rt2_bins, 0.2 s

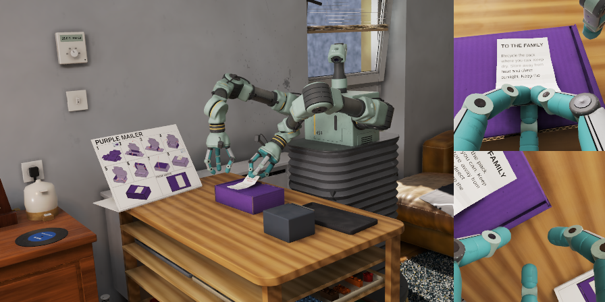R 579 -119 865, 0 0 -100, 52 -85 0, 44, tips 0 -30 146, 26 15 146, -26 15 147. L 496 -17 842, 74 -8 -67, 24 -90 37, 0, tips 0 9 146, 6 -2 145, -7 -5 145. Base. Camera 1606 1417 1312, -56 -81 -20, -81 58 -6

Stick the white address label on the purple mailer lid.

0 128 128 128 128 128 128 175 128 128 128 128 128 128 128 128 128 128 128 128 128 128 128 255 128 128 128 128 128 128 128 128 128 128 128 128
